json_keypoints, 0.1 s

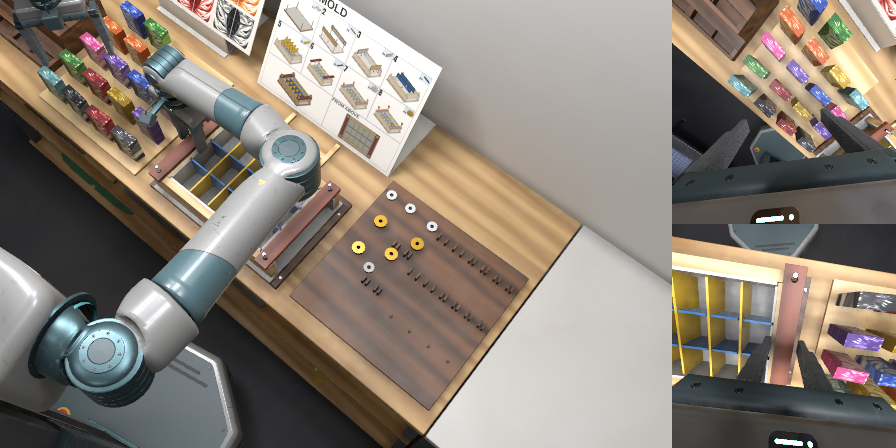R 587 32 92, 0 0 -100, 21 98 0, 46. L 599 307 222, -1 0 -100, 64 -76 0, 128. Camera 45 -619 1379, 36 19 -91, 47 -88 0
{"right": {"points": [587.1, 31.8, 212.1, 579.8, -0.5, 92.2, 593.7, 64.0, 92.1]}, "left": {"points": [599.3, 307.9, 342.2, 646.4, 250.8, 222.2, 551.0, 364.0, 222.2]}}

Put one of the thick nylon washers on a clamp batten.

{"right": {"points": [587.7, 31.4, 222.1, 580.5, -0.9, 102.1, 594.4, 63.6, 102.1]}, "left": {"points": [599.2, 307.9, 342.4, 646.3, 251.0, 222.3, 550.9, 364.1, 222.4]}}
